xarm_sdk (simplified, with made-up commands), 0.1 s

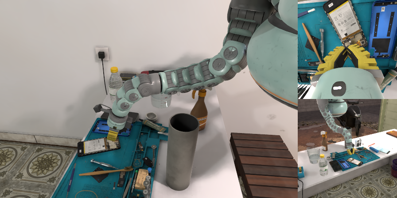R 379 450 77, 14 30 -95, 90 -43 -1, 0. Camera -263 555 673, 77 -32 -55, -39 -92 -1
arm.set_servo_cartesian([379.4, 450.1, 76.6, -179.7, -18.9, 64.3])
arm.set_gripper_position(0)

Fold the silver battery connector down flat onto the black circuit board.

arm.set_servo_cartesian([379.5, 452.8, 74.9, -179.6, -20.0, 64.3])
arm.set_gripper_position(8)
